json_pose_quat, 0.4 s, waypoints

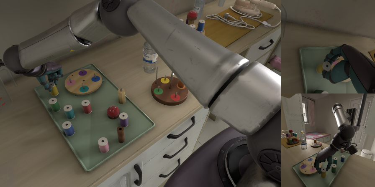R 736 166 64, 0 0 -100, 76 -64 0, 20, tips 15 29 124, 24 65 125, 6 64 125, -10 40 59, -21 40 54. Base. Camera 80 247 613, 54 -43 -72, -61 -79 2
{"arm": {"position": [0.736, 0.166, 0.064], "rotation": [0.000, 0.907, 0.421, -0.003], "gripper": 0.020, "thumb": [0.015, 0.029, 0.124], "index": [0.024, 0.065, 0.125], "middle": [0.006, 0.064, 0.125], "ring": [-0.010, 0.040, 0.059], "little": [-0.021, 0.040, 0.054]}, "base": [0.000, 0.000, 0.000]}

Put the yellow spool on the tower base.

{"arm": {"position": [0.692, 0.080, 0.112], "rotation": [0.001, 0.917, 0.398, -0.002], "gripper": 0.005, "thumb": [0.016, 0.039, 0.122], "index": [0.023, 0.058, 0.123], "middle": [0.006, 0.060, 0.123], "ring": [-0.010, 0.041, 0.057], "little": [-0.021, 0.041, 0.052]}}
